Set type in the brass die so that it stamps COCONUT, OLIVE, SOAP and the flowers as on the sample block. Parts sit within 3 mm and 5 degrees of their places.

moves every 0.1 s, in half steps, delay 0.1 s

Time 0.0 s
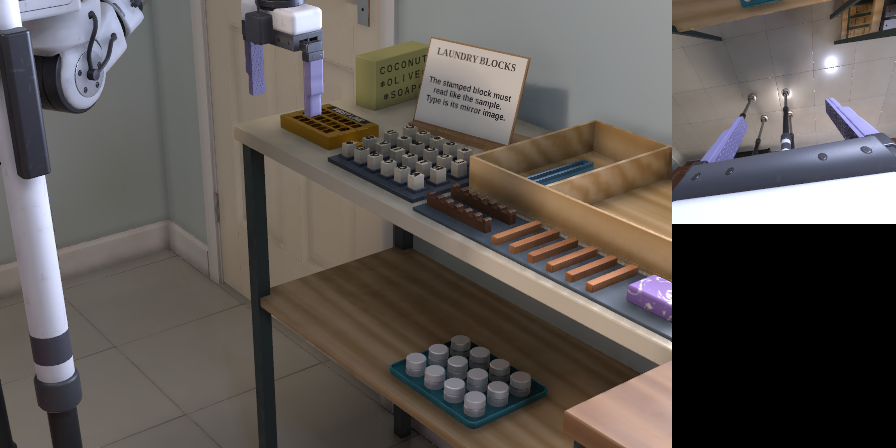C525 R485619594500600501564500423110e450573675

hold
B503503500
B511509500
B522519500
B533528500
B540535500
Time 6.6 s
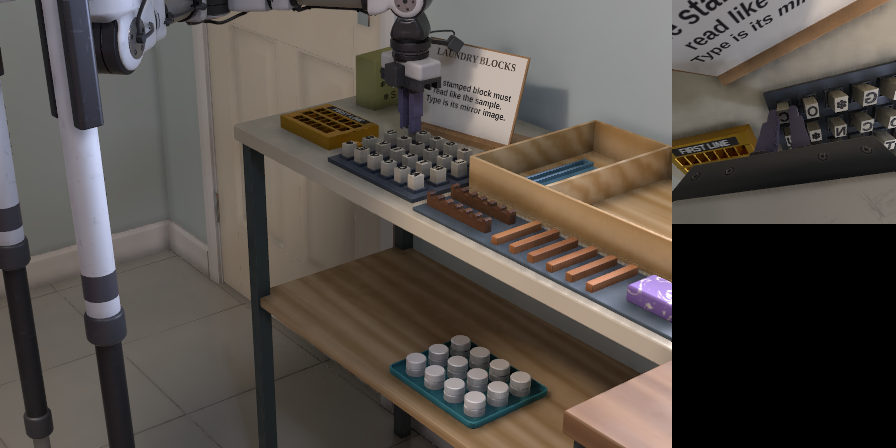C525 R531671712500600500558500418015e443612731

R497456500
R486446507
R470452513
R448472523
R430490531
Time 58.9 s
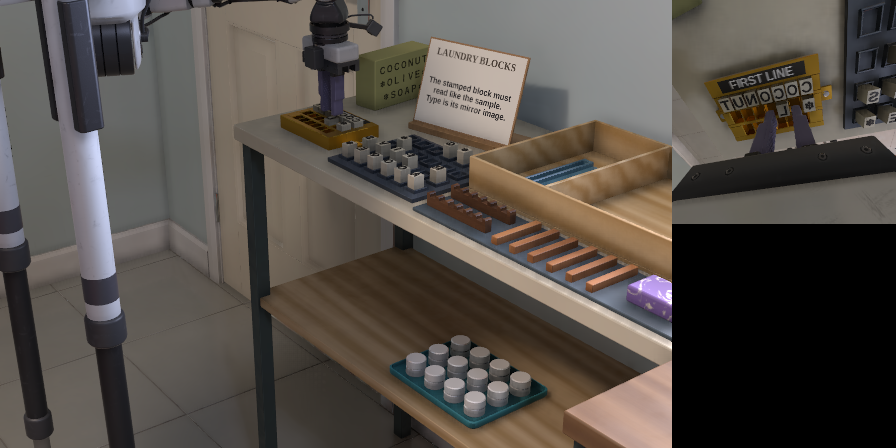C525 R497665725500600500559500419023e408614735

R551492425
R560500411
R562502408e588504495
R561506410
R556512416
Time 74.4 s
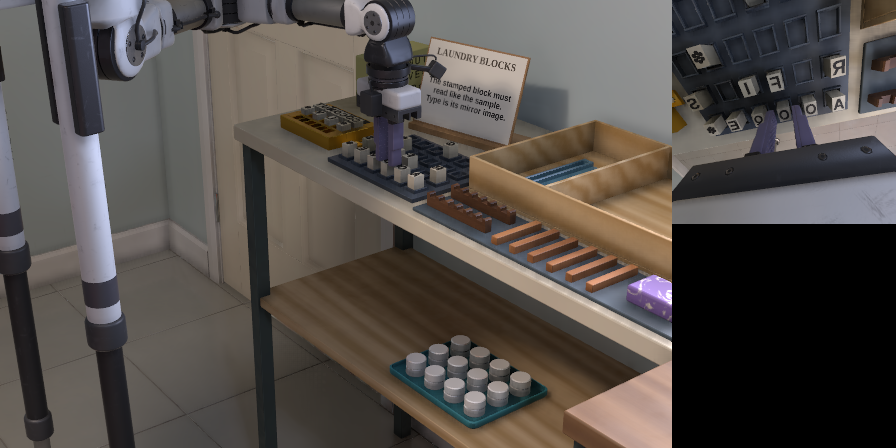C525 R521670671500600500558500419023e452616728

hold
R500498500
R500478500
R500456503
R494446513
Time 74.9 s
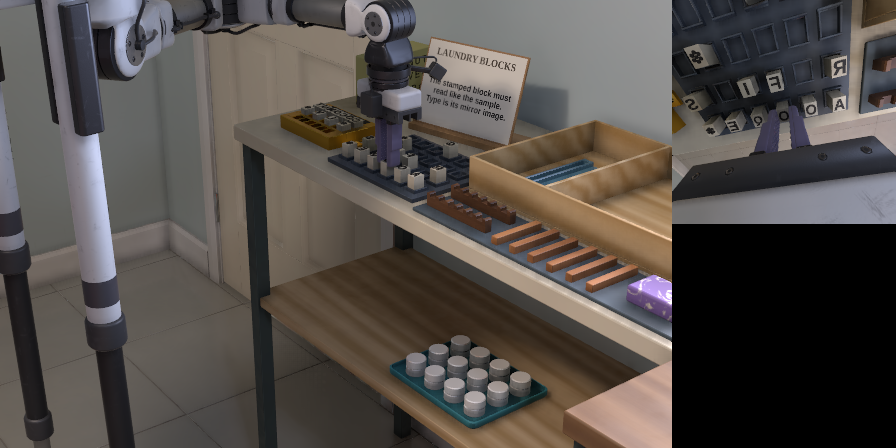C525 R521669671500600500558500419015e452615728

R488454529
R477472557
R465488584
R455498605
R452500615e401510524
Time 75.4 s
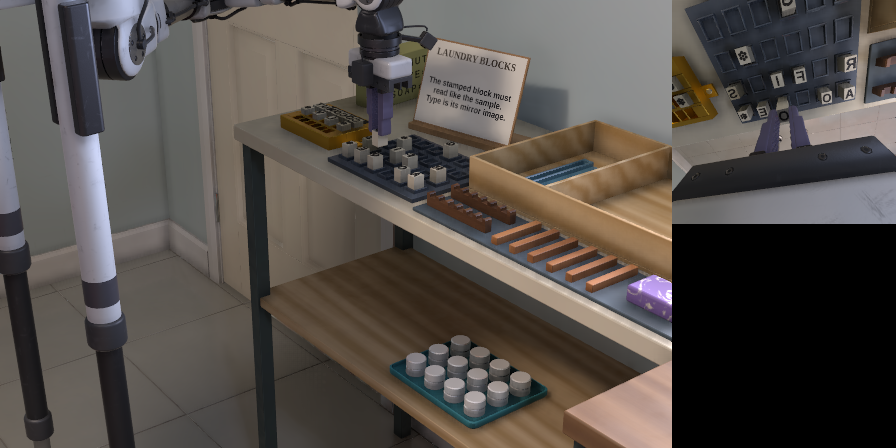C525 R516660681500600500558500418015e442611731

R451502619e403512516
R451504619
R453506611503500500500
R456510598
R468512573
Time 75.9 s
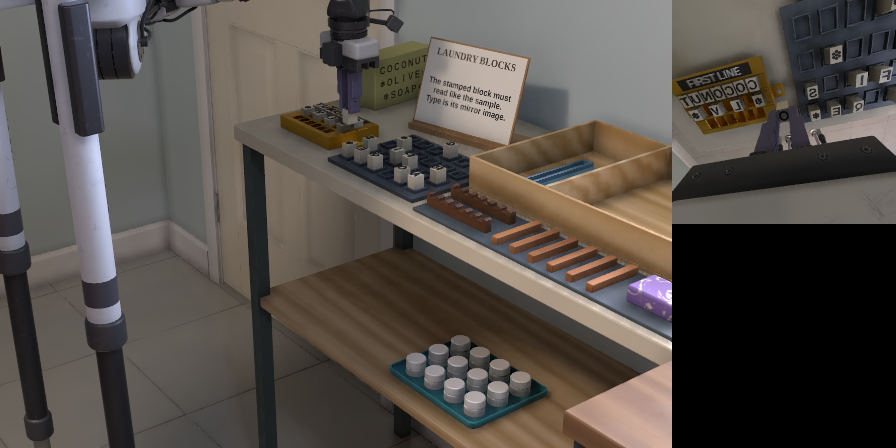C525 R504660711500600499558500419015e418613735

R480514547
R491510522
hold
hold
hold
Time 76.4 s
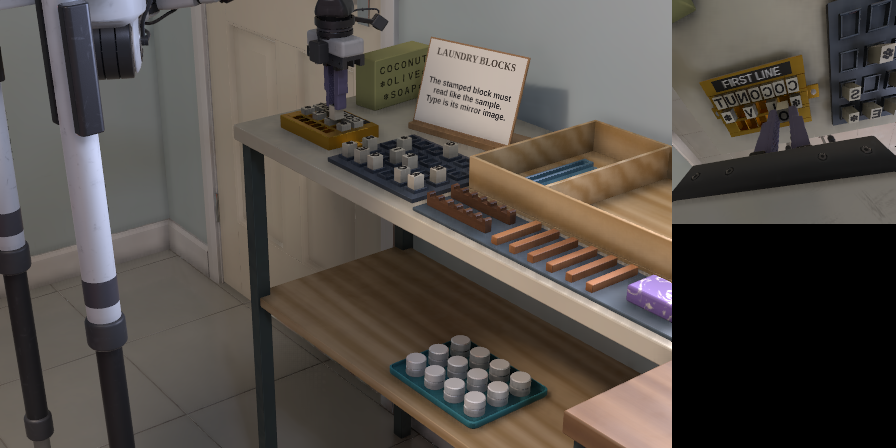C525 R499663721500600500558500419015e411614735

R503510500
R503520500
R501524501
R501520501
R500518500
R500514500500498500510
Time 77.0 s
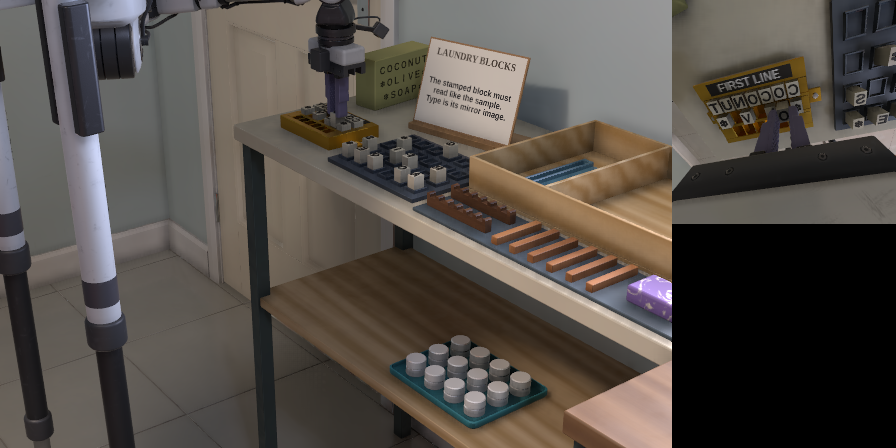C525 R499667722500600500558500419015e411616735

R500510500500498500508
hold
R500500500
hold
hold
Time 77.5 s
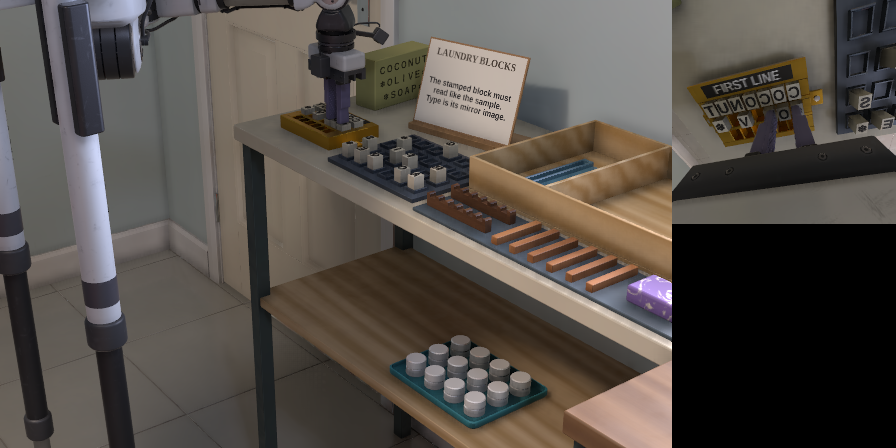C525 R499669721500600500559500419023e411617735

R500498500
R500484500
R501470499
R509466487
R521474468
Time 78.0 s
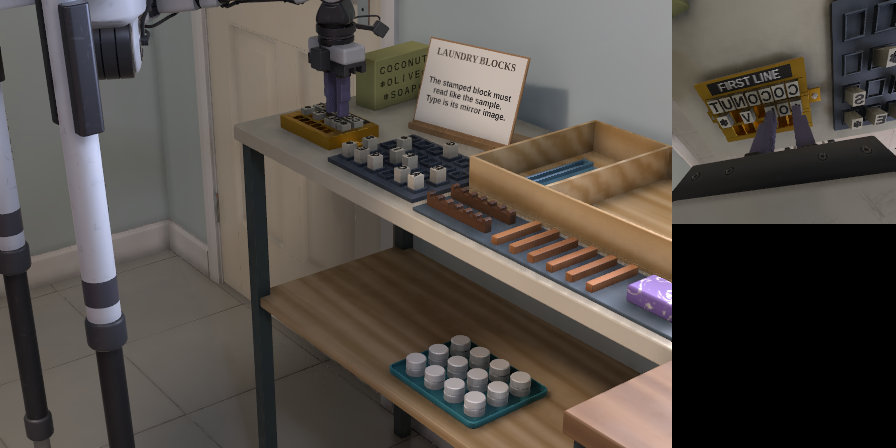C525 R499665721500600500559500419023e411615735

R540488439e552500501
R557496417
R568500402
R572502398
R569506398
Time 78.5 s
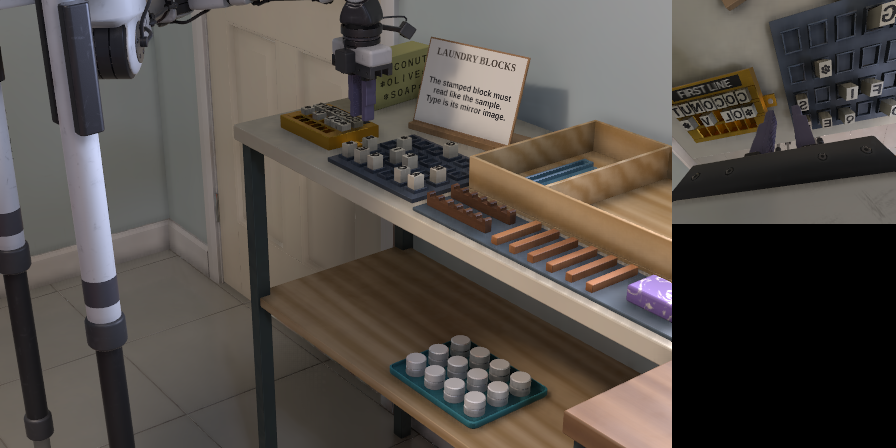C525 R512663703500600501559501419023e426613735

R565510405499502499500
R550516429
R533516454
R514512478
R505504491
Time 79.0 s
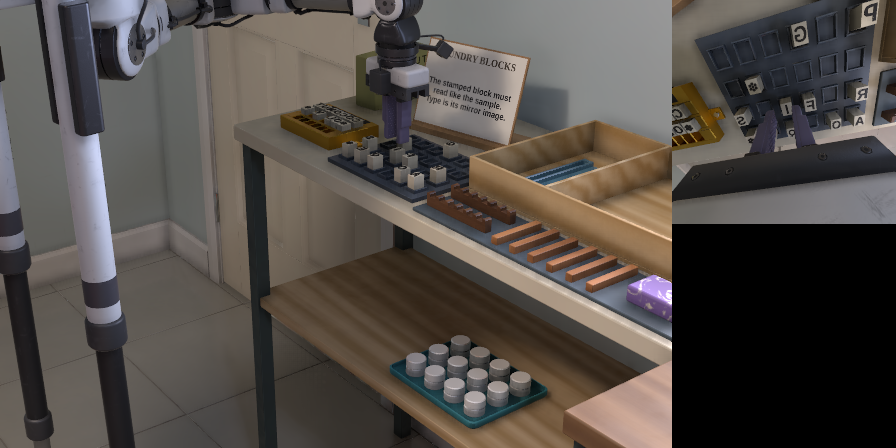C525 R525666685500600500558500419023e447613730

hold
hold
R499510501
R499520501
R499524501e497522500
R500520500500500500477e501516499
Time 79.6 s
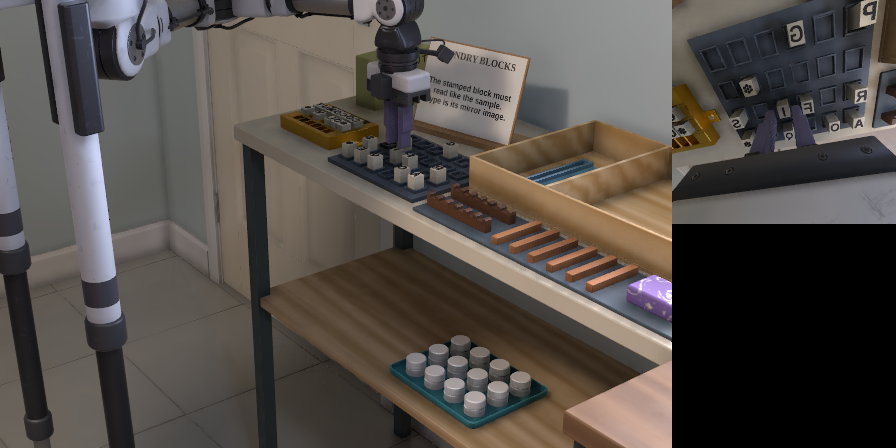C525 R525668685500600500558500419023e447615729

R500512500
hold
hold
hold
hold
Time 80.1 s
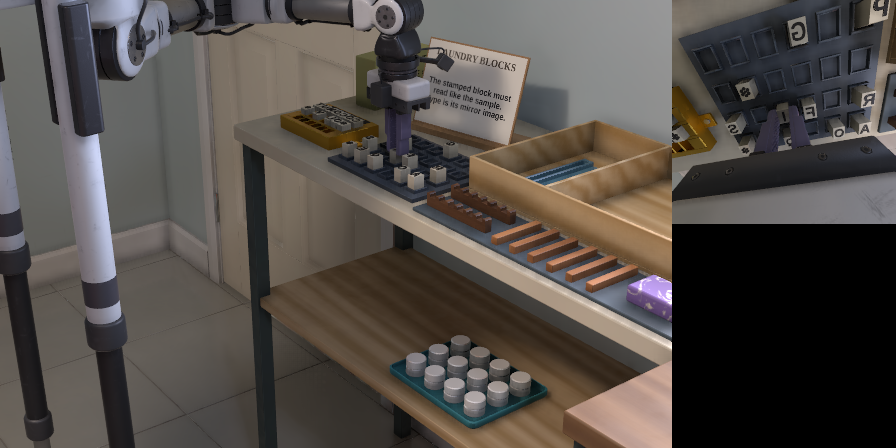C525 R525671685500600500558500419015e447617729

R500496500
R500476500
R499456501
R491446510
R482452527
R465472552
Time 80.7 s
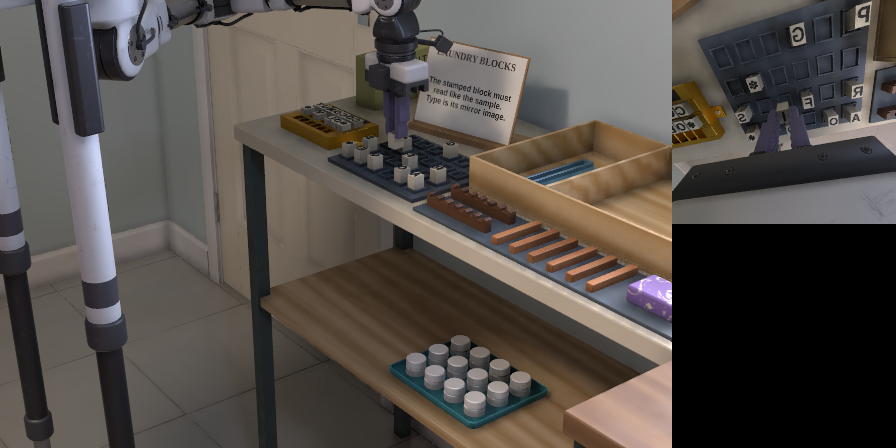C525 R524662686501600500558500419015e447613730

R449490575
R436500593
R430500601e400510516
R427500604e396512512
R428502605
